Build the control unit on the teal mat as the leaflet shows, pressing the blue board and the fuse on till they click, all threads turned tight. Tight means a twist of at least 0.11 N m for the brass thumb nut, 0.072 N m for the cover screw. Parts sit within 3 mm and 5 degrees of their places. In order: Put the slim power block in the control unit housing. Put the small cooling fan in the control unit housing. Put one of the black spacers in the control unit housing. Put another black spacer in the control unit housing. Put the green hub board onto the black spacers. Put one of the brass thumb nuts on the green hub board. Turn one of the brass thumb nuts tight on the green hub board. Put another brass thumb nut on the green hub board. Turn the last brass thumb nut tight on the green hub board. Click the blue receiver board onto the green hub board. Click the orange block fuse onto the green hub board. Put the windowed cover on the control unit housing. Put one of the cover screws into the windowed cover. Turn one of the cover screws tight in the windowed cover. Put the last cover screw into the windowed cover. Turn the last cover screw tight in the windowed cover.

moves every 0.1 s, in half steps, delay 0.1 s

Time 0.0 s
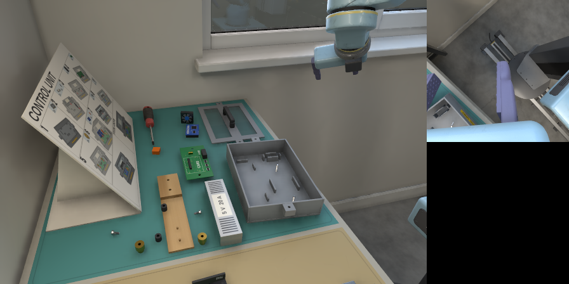C534 R585566420542575551590471468072e616477359

hold
R494504495499506501500
R485508487496514502500
R473512476495524503500
R463516470493534505500
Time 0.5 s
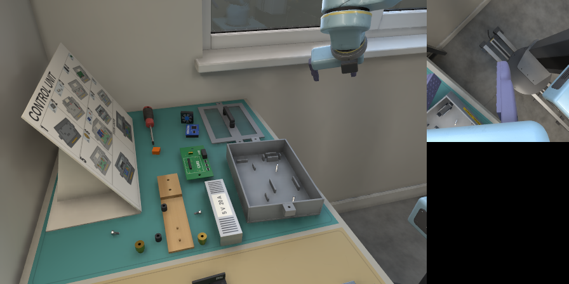C534 R583567418545576547588471463072e614478359

R455522463493542507500
R448524456491548510500
R445524454492550512500
R443526452492552512496
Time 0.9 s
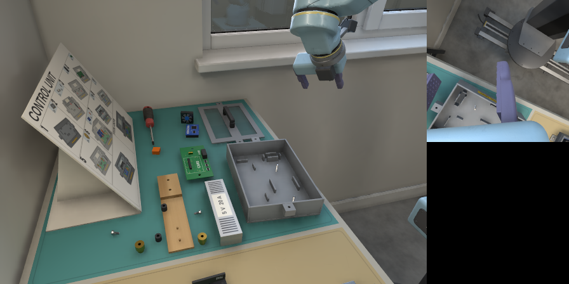C534 R574571411551581529576473441072e604482361

R441528452494552513500
R442526454497552513500
R444524455498550514500
R442524457498550514497
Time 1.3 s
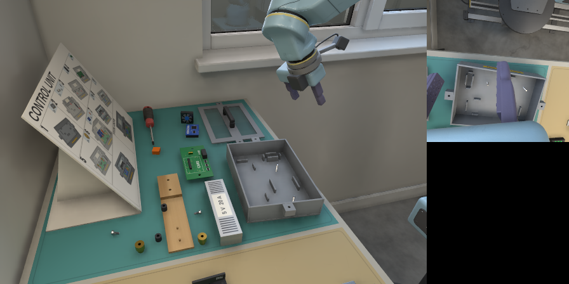C534 R560577399549587503547477414068e595488363

R442524457501552514500
R439524457501552514500
R439524457504552514500
R441524458505552512496
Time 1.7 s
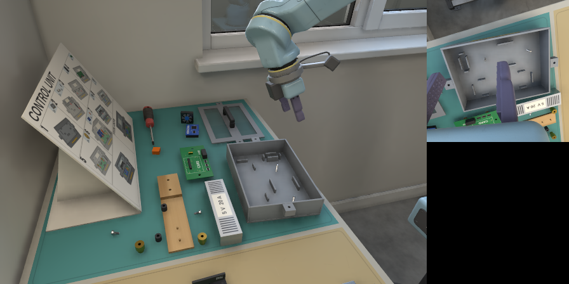C534 R547582390537592487513481403065e589492363

R441524458506552514500
R441524461508550512500
R441524461509552511500
R440526460509552511497
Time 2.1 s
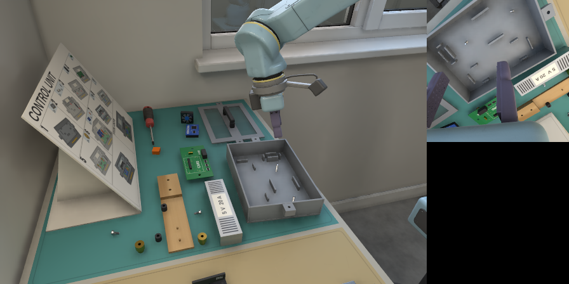C534 R535587382524595481481485403061e584495360

R441524461510552509500
R443524462512552508500
R443524462513552506500
R443522462513552506496
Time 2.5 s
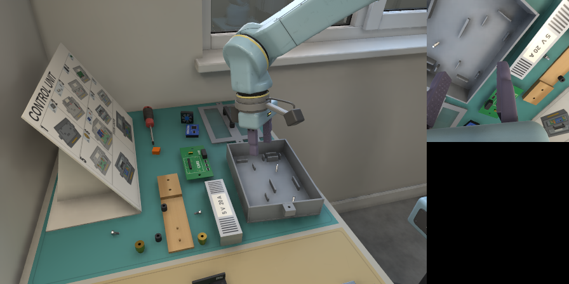C534 R522592373510598482446490417058e579499353

R443522462514552505500
R444524464514552502500
R446524465513550501500
R446528465513550501497
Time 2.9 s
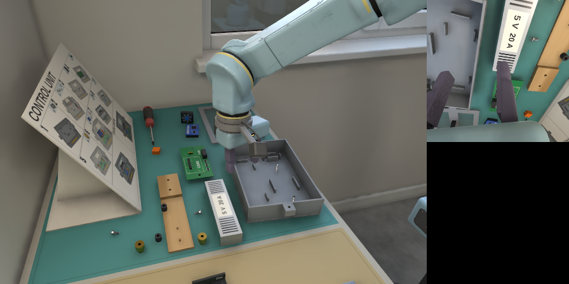C534 R508598365501600491415496447054e573505342

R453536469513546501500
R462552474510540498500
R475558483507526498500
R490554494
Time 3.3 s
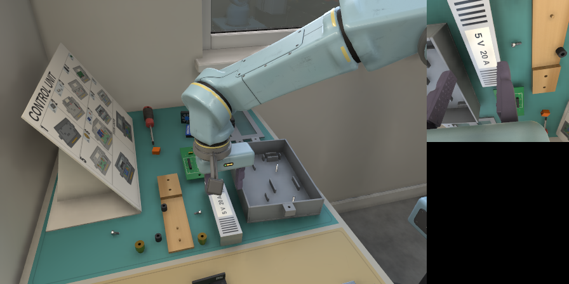C534 R499607358500600499403500476051e566516331

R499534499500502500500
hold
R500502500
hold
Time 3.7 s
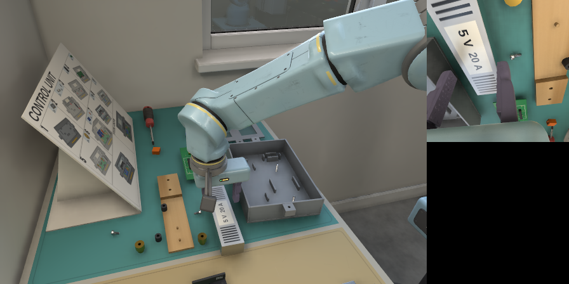C534 R498613358500600500402500478051e562521330

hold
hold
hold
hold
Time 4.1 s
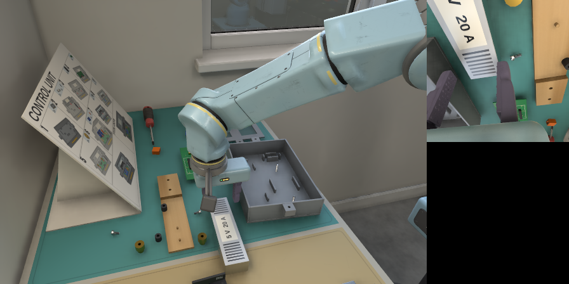C534 R498613358500600500402500478051e562521330

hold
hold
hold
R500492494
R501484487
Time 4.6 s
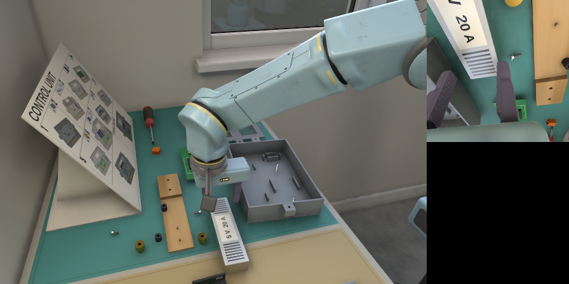C534 R498613358500600500402500478051e563521330

R501488472
R502498456
R502504446
R505506446501500501507
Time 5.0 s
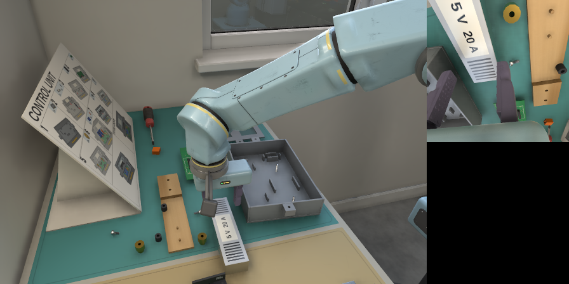C534 R498611352500600500402500478051e564520326

R503508460
R501510477
R501508490
hold
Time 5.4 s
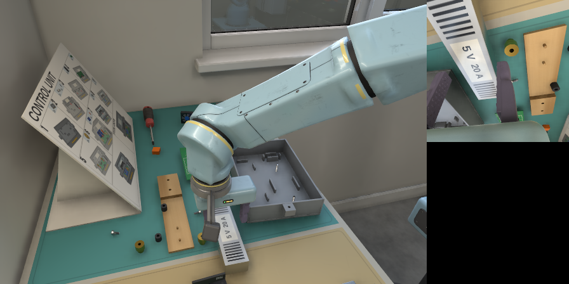C534 R499612343500600500402500478058e565520321

hold
hold
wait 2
R503510505500502500500
R508520509
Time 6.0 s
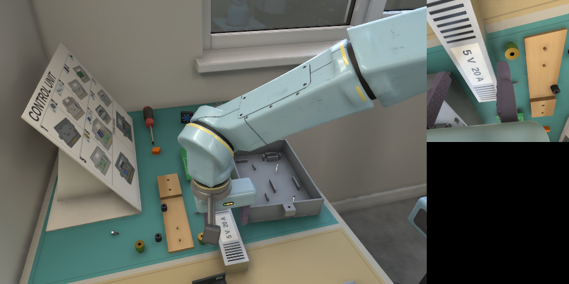C534 R499613343500600500402500478058e565520321

R509524508
R507520504
R501512501
R500504500
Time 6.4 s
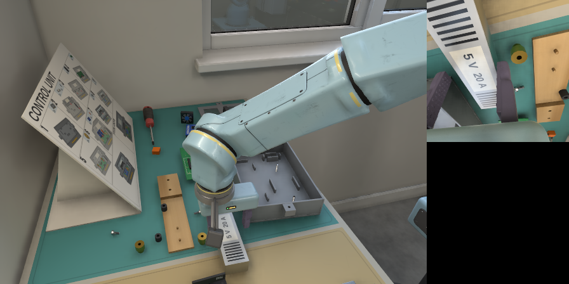C534 R500617344500600500402500479058e564521321

hold
R501500499500500500460
R500500500500500500460
R500500500500500500460
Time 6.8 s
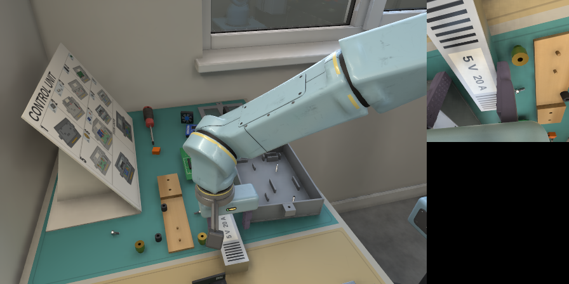C534 R501618344500600500402500479058e564522321

R500500500500500500460
R500500500500500500490
R500500500500500500490
R500500500500500500490
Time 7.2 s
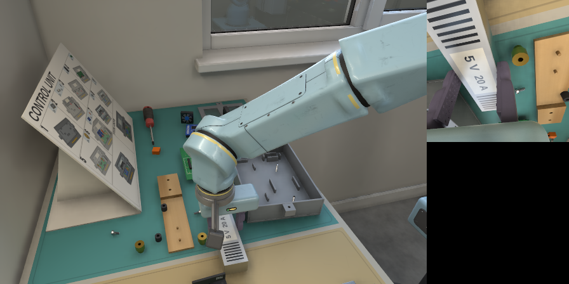C534 R501618344500600500402500479043e564522321

hold
hold
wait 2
R500476500
R500448503
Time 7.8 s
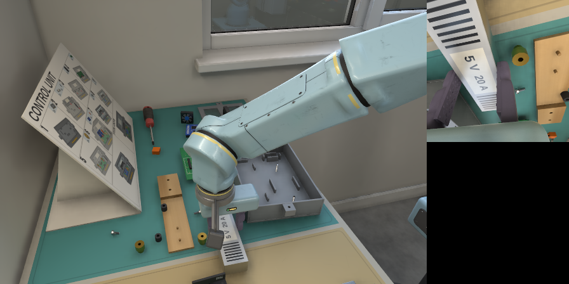C534 R501618344500600500402500479043e564522321

R507426517
R513420533500502500500
R525436562
R536456586500504500500
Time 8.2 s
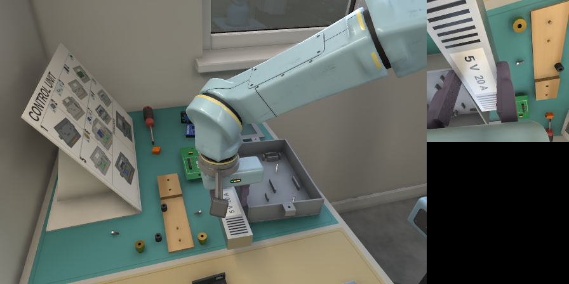C534 R502604348499600500402499480043e569514323

R542470604e513470546
R543476605501504499500e511476548
R540488594501504499500e507484549
R536502583500504500500e501492544
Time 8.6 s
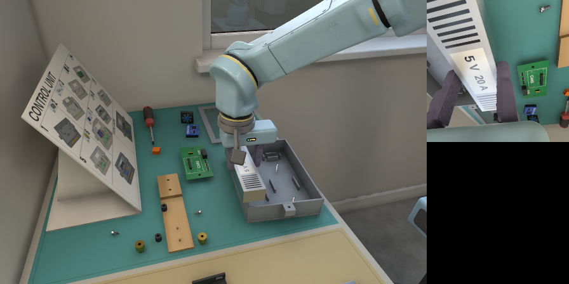C534 R512597371499600500401500483043e573506333

R526530561e491506535
R515554537500502500500
R507558517
R503544503
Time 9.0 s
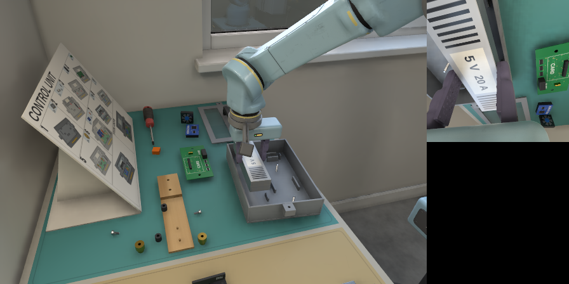C534 R516603382499600500401499484043e571507341

R501524499
hold
hold
hold
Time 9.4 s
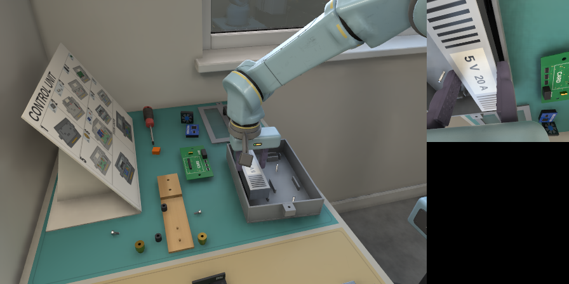C534 R517610383499600500401499484043e569510342

hold
R504498501
R507500501
hold
R501502501
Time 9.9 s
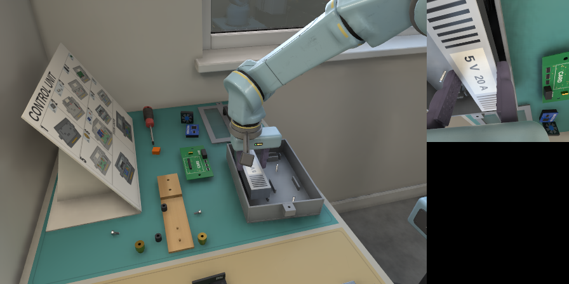C534 R517610383499600500401499484043e569510342

R500504500
R500508500
R500508500
R501508501
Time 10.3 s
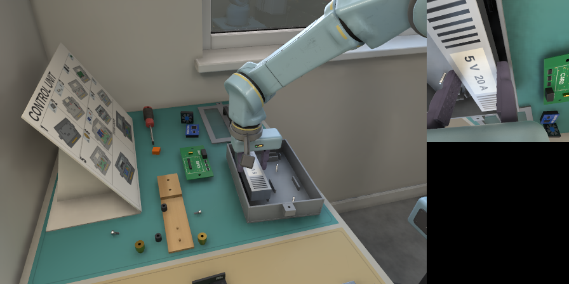C534 R518611383499600500401499484043e568510342

R501508501
R500508500
R500508500
R500508500
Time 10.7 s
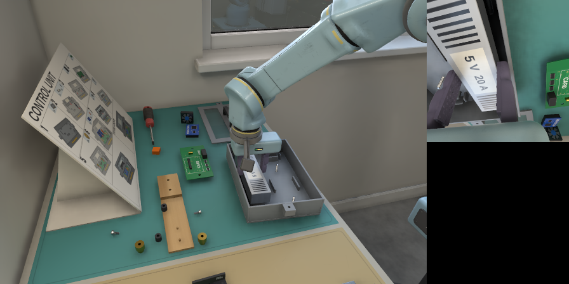C534 R518613383499600500401499484043e567512343

R500508500
R501510501
R501510501
R501506501
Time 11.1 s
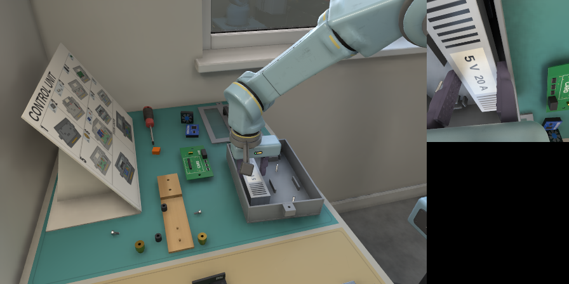C534 R518615383499600500401499484043e567513343

R501504501
R501502501503498500500
hold
R500498500500500500500
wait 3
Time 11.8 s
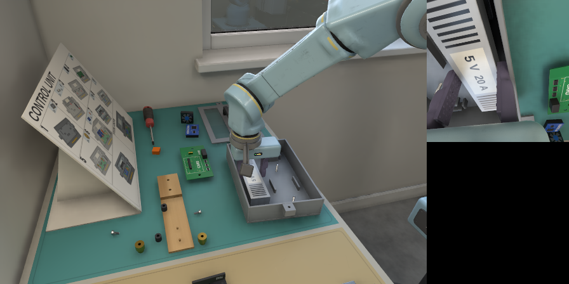C534 R518616383499600500401499485043e566513343

hold
hold
R501500501501498501510
R501500501503498500506
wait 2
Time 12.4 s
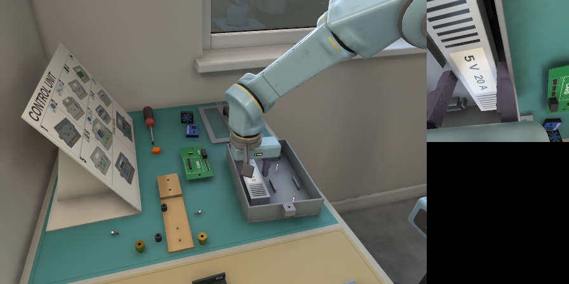C534 R518616383499600501401499484049e566513343

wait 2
R501500501
R501496501
R500476503500502500500
R498454506497504500500
R491452519490514499500
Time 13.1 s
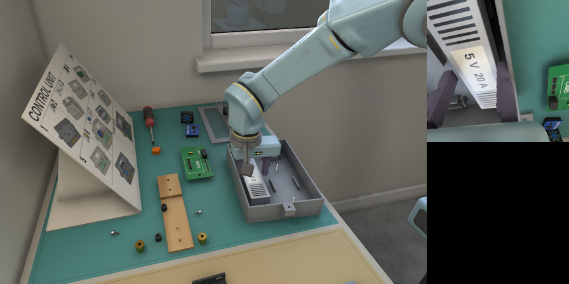C534 R518614383499600501401499485049e567512342

R484464534486524498500
R475482550480534498500
R471494557477540501497
R467500564473544503500
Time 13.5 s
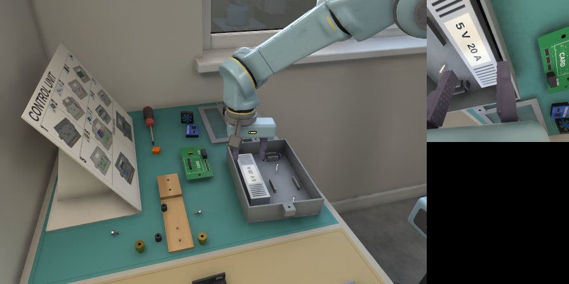C534 R514606390499600491400499501049e567512349

R465500563473544506495
R464500567475546507500
R463498566475546510500
R463498566475546513500
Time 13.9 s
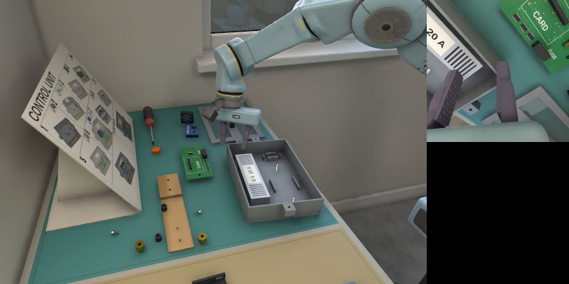C534 R508606402492597476405499531043e564521366

R463498569477546514495
R463498569478544515500
R460498569481546518497
R462498570483546519500
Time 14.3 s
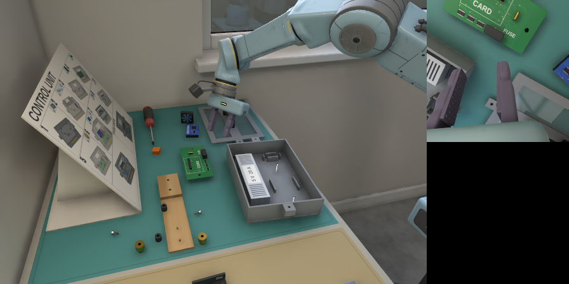C534 R500605417473590465421500561038e564529380

R460498572483546522500
R460498575484546524497
R460498575487548523495
R462496573490546523500
